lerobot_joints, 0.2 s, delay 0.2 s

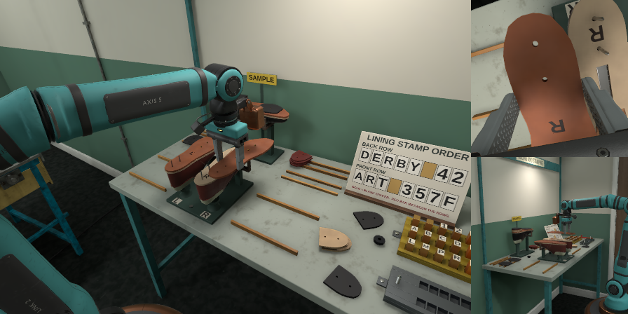R joints 28 -13 108 0 85 -10, 469 -221 200, 0 0 -100, 32 95 -1, 66. Camera -123 -499 611, 78 34 -52, 36 -93 -7
{"j1.pos": 28.3, "j2.pos": -12.8, "j3.pos": 108.1, "j4.pos": -0.3, "j5.pos": 84.7, "j6.pos": -9.7, "grip.pos": 60}

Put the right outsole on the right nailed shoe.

{"j1.pos": 20.1, "j2.pos": -14.1, "j3.pos": 109.0, "j4.pos": -0.1, "j5.pos": 84.7, "j6.pos": -5.1, "grip.pos": 49}
